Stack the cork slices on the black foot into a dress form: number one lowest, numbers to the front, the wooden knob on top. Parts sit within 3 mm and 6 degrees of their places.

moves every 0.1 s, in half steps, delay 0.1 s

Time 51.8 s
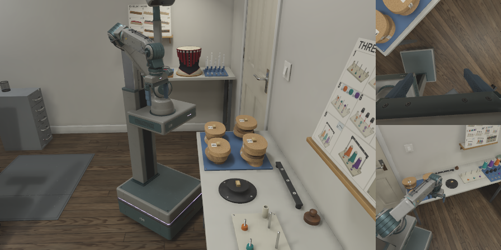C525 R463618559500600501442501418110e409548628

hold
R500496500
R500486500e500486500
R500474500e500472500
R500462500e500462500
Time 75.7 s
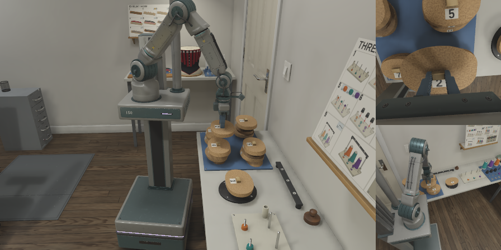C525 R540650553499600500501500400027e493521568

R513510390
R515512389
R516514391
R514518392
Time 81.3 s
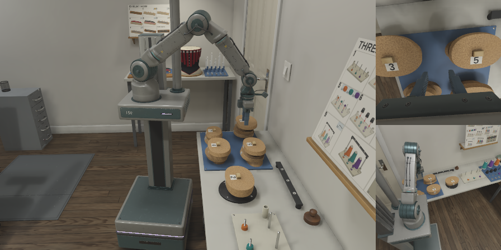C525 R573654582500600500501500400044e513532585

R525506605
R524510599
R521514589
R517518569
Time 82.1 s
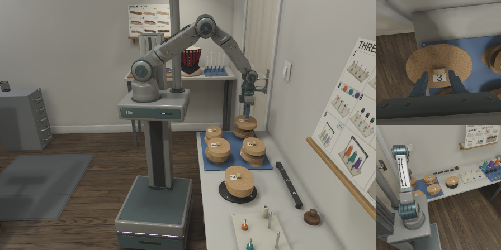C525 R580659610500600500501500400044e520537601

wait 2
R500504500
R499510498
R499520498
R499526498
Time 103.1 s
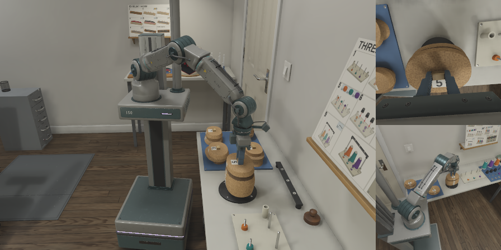C525 R549655485499600500501500400027e493554537

hold
R500502500
R500506500
R500510500
R500510500
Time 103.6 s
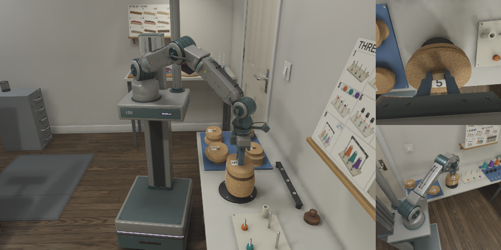C525 R549656485499600500501500400027e493554537

R498510501
R498510501
R498510501
R500508500
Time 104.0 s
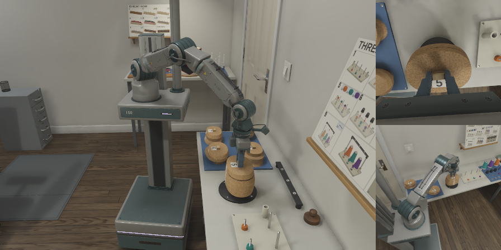C525 R549658485500600500501500400027e493556537

R500506500
hold
hold
R499502503500500500517
hold
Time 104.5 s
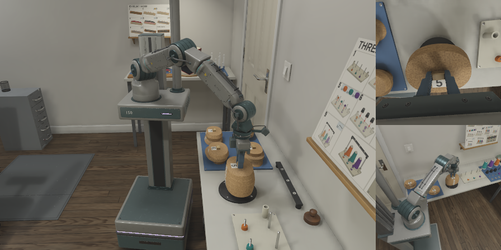C525 R549659485500600500501500400027e494556537

hold
hold
R499492498
R499482498
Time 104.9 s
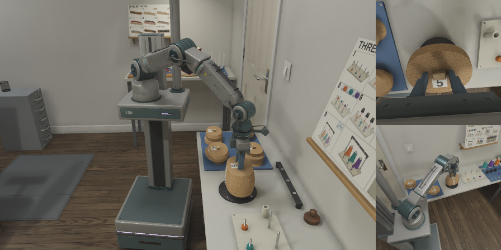C525 R549659486499600500501500400044e493556537

R500466504
R498450514
R494448534
R486464560
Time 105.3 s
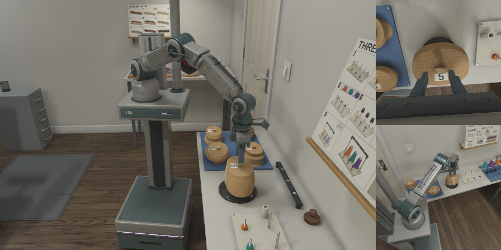C525 R549650489500600500501500400044e492548539

R481486582
R478506596
R476518601
R476524601
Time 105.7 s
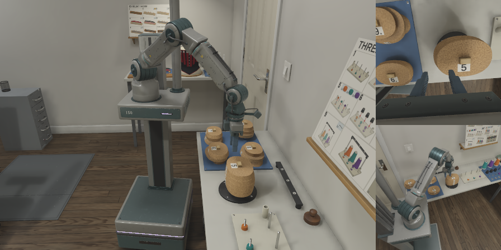C525 R544650508500600500501500400044e490535548

R476526599
R476530599
R477534599
R476538597
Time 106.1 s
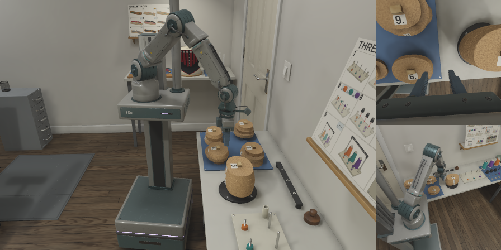C525 R539657530500600500501500400044e492529556

R479542589
R481546577
R487544557
R492536530
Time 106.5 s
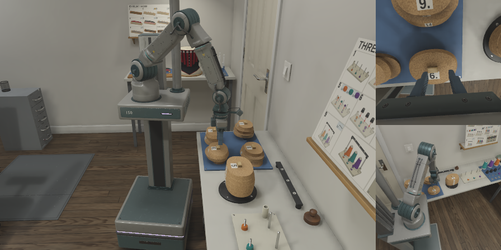C525 R535666546500600500501500400044e498529562

R496522511
R499510503
hold
hold
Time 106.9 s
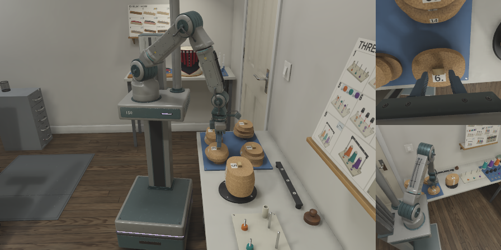C525 R535669548500600500501500400044e500531562

R500504500
R500510500
R500518500
R500524500
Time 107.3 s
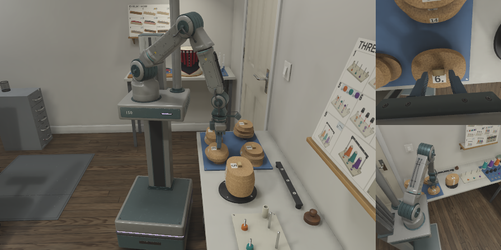C525 R535671548500600500501500400044e501533561

R500520500
R500512500
R498506501
hold
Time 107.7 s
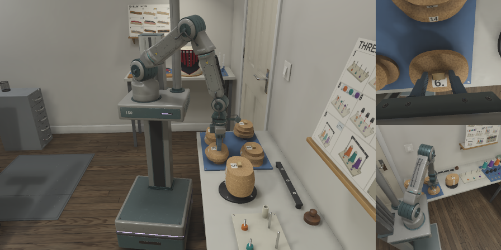C525 R535675548500600500501500400044e503535561

R500500500
R500500500500500500495
hold
hold
hold
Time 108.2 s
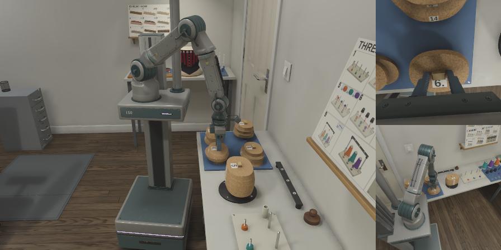C525 R535675548499600500501500400039e503535561

R500500500500500500480
hold
hold
hold
R500496500
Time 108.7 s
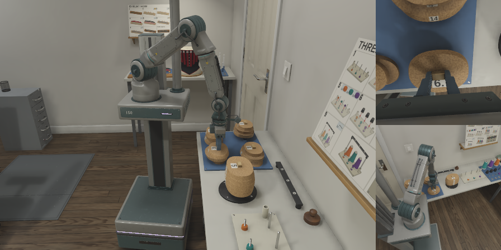C525 R535675548499600500501500400027e503535560

R500486500499500498490
R500470500
R499442498
R499420494
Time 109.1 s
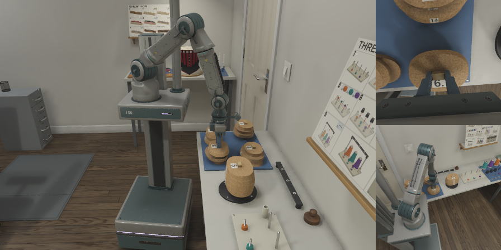C525 R535668548500600499501499400027e499530562

R505414478
R510420456
R516434431e465484486
R520448409e477502473
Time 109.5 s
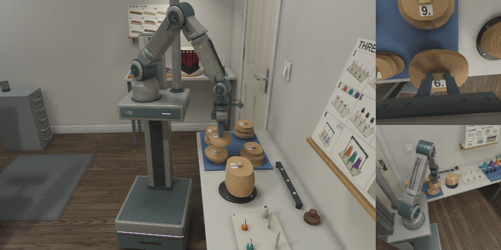C525 R537651539500600500501500400027e490522562

R524464399e487518462
R526476393e495530456
R526486393500500500500e501542453
R526492393e505548454
